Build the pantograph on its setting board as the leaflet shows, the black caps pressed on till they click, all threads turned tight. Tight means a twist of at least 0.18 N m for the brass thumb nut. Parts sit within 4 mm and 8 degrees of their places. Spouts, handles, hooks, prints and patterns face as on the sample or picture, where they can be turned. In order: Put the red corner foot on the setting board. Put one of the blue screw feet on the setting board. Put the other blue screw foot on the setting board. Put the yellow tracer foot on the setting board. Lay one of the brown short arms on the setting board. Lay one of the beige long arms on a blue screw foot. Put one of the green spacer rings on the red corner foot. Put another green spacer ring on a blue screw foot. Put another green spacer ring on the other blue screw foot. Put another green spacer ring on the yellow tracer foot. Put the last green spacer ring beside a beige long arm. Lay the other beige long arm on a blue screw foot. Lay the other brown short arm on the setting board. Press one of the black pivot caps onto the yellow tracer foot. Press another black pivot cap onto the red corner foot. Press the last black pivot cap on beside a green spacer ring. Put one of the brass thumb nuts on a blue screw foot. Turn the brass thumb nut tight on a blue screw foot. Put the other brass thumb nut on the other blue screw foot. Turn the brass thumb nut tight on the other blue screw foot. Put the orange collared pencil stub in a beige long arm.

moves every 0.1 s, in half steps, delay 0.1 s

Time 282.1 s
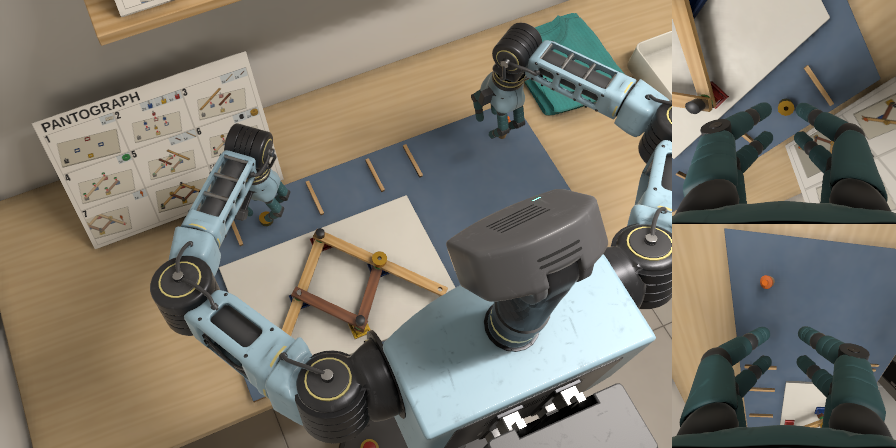C564 R577818463500600498551499414028t519478631i519523631m481523631r481477631e632756411 L459828418500600500404500527025t519520631i519479631m481480631r481520632e442758344

R557488565503454499500 L503516513502472501500
R546490550502464501500 L503522513502472501500
R531494531502476501500 L502530510500474500500
R517496515 L503538508500476500500
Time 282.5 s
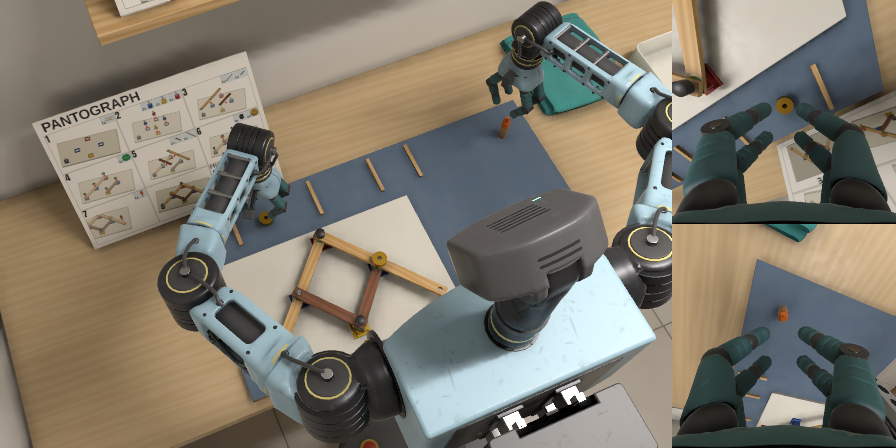C564 R585816472500600499569499427028t519478631i519523631m481523631r481477631e631755411 L459831420500600500401500514025t519520631i519479631m481480631r481520632e444760346

R506498505501494498500 L502542505500482500500
L501540503
L500532500
hold
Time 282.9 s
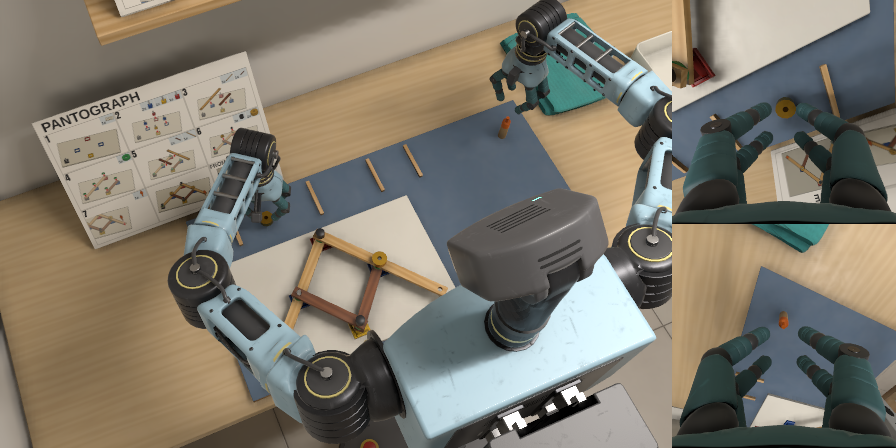C564 R587816475500600499573499431028t519478631i519523631m481523631r481477631e631755412 L459838422500600499400500502025t519520631i519479631m481480631r481520632e447763348

hold
hold
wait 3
R497498496
R496496496
